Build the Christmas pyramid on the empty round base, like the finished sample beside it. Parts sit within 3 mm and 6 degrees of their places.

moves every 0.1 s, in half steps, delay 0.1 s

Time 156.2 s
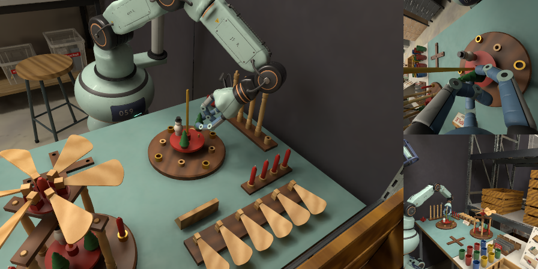C538 R503625430429568517567573488028t500528602i517508646m484508646e485540462

R500508500
hold
hold
hold
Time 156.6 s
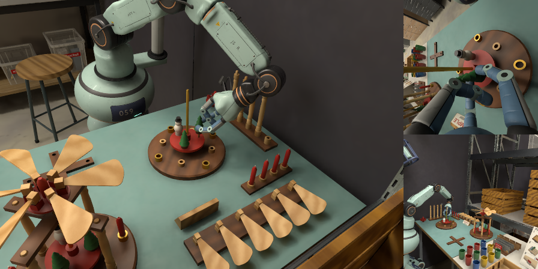C538 R503627430429568517567573488028t500528602i517508646m484508646e485541461

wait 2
R500504506
R499508510498500498500
R501510512496500498500
R501510512494500500500
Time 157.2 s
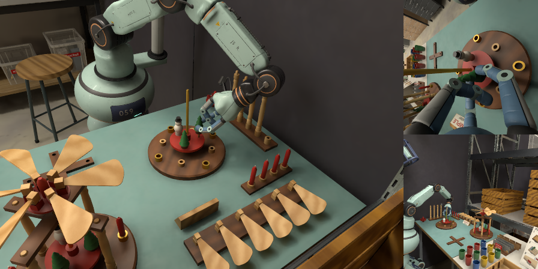C538 R503628431429568517567573488028t500529602i517508646m484508646e485540462

R500508506
R500508502
R500510500
R500510500
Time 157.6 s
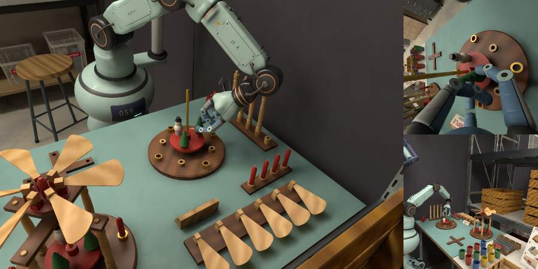C538 R503630432429569515567573486028t500528602i517508646m484508646e485540463

R500506500
hold
hold
hold
R500502500
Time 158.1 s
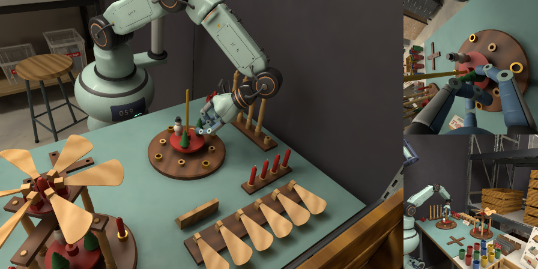C538 R503631432429569515567573486028t500528602i517508646m484508646e486541463

R500506500
R500508500
R500508498
R500506498
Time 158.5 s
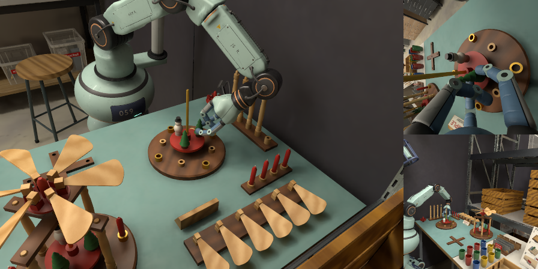C538 R503632432429569515567573486028t500529602i517508646m484508646e486541462

hold
hold
hold
hold
Ri500501500m499501500
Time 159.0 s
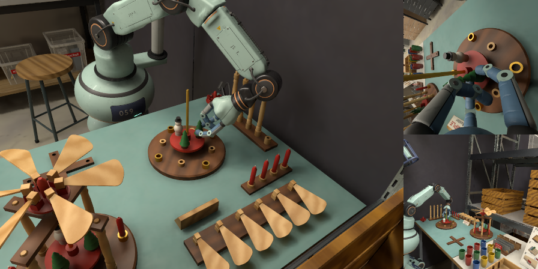C538 R503633432429569515567573486028t500528602i517508646m484508646e486542462

Ri509505500m491505500
Ri510505499m490506499
Ri509505498m491505498
Ri502502500m498502500
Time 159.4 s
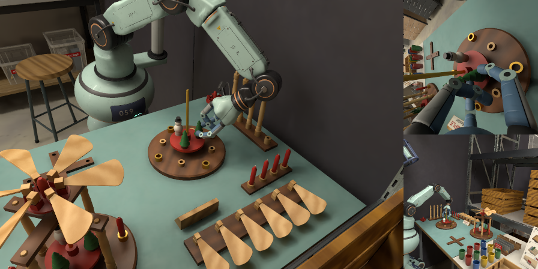C538 R503633432429569515567573486036t500529602i523511646m478511646e486542462

Ri497500501m502500501
Ri495499502m504499501
Rm504499501
hold
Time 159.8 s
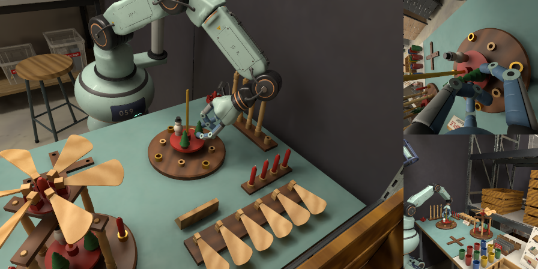C538 R503633432429569515567573486039t500528602i524513646m476513646e486542462

hold
R506486500
R514468499
R522450495
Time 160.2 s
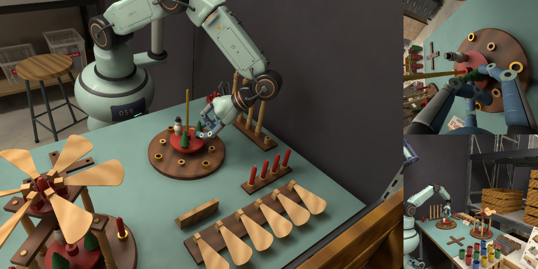C538 R504632432429569515567573486036t500528602i522513647m479512647e486542462

R524442494
R518452493500498498500
R513474489502496494500
R522486475505494484500
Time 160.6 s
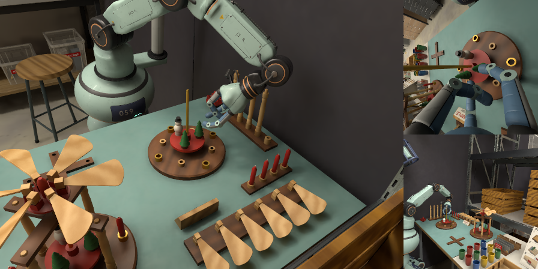C538 R508621431430570514568572486036t500529602i522513647m479512647e486540464

R531494460506490474500
R542500445506484466500
R550504435507478460500
R557506429505476456500
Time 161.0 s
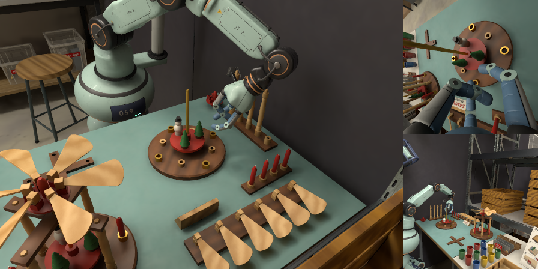C538 R515620423442580513580559495036t500528602i522513647m479512647e484540462

R557508427503474454500
R557510427503474454500
R555510429501474456500
R550510435497476460500
